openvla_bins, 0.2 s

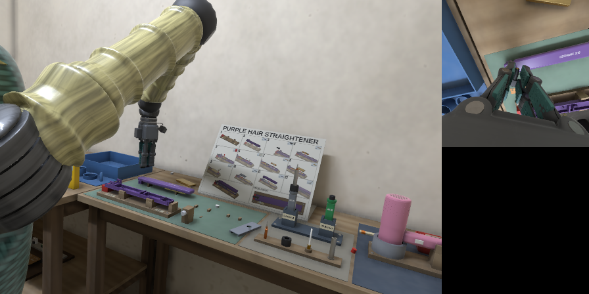R -291 56 1173, -9 98 16, 54 18 -82, 13. Base. Camera 368, 10 -98 -16

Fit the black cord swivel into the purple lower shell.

117 128 110 135 55 116 20 128 128 128
